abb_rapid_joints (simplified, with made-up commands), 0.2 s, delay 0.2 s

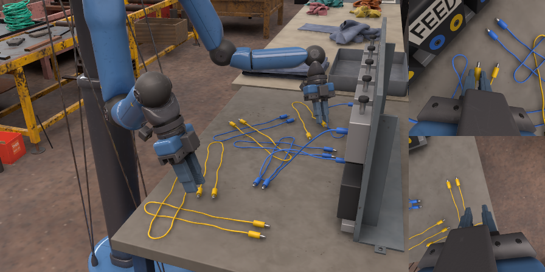R joints 42 2 123 14 -107 -31, 408 -441 172, 37 -3 -93, -8 -100 0, 24. L joints 12 19 76 27 -85 -70, 602 224 54, 26 -41 -87, -85 -53 0, 13. Torso joints 775. Base. Camera 732 -1136 681, -35 82 -46, 93 37 -4
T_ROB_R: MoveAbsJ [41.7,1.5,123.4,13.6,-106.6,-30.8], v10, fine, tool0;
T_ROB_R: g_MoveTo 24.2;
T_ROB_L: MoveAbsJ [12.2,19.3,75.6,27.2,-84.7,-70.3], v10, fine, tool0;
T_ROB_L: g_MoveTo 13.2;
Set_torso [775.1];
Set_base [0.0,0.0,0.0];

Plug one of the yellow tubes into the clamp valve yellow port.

T_ROB_L: MoveAbsJ [13.4,15.2,83.8,21.5,-78.5,-47.3], v200, fine, tool0;
T_ROB_L: g_MoveTo 0.1;
Set_base [-0.1,-0.1,0.0];
